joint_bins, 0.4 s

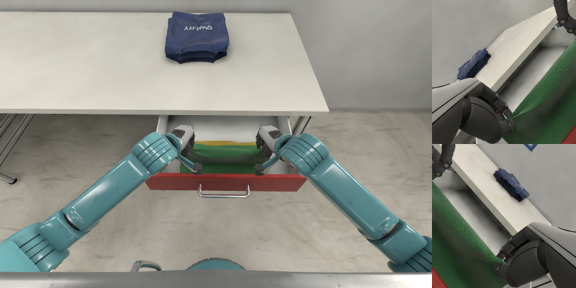R joints 20 27 -38 115 5 -70 37, 472 -142 825, 12 2 -99, 98 16 12, 3, tips 17 41 123, 21 59 125, 4 59 125. L joints 25 21 -45 111 0 -73 41, 475 86 825, 12 -2 -99, -98 18 -12, 3, tips 17 -41 123, 21 -59 125, 4 -60 124. Torso joints 320. Base. Head 0 56. Camera 135 0 1363, 56 0 -83, 0 -100 0

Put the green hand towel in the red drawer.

132 127 124 116 128 137 130 0 128 128 128 128 128 128 128 128 128 130 126 128 117 127 138 128 0 128 128 128 128 128 128 128 128 128 128 128 128 128 128 128
